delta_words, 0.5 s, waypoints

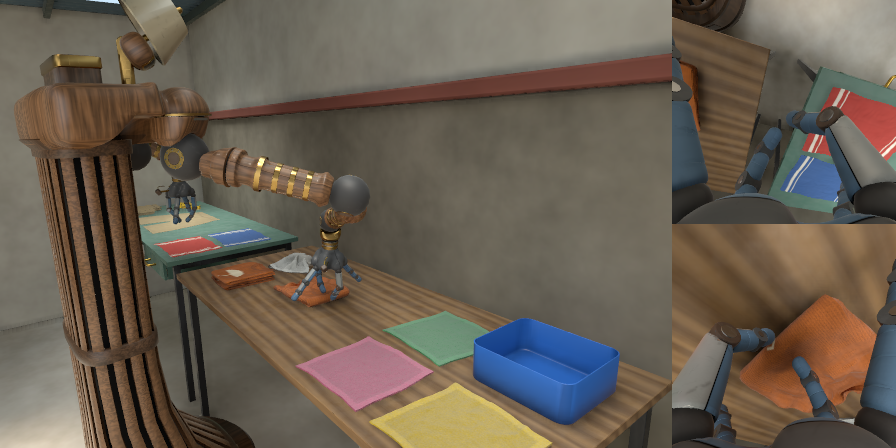R -52 610 1573, -8 99 10, -58 -13 80, 41, tips 0 -31 179, 146 0 158, 0 30 178, -146 0 158. L -737 410 2067, 0 100 0, -99 0 -11, 16, tips 0 18 179, 146 0 157, 0 -18 179, -146 0 158. Base. Camera 649, -1 22 98, 100 4 0

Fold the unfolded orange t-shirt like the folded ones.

R down 17 near 1 tipaway 0 open 1t500500500i500500500m500500500r500500500 L right 0 close 1t500500500i500500500m500500500r500500500
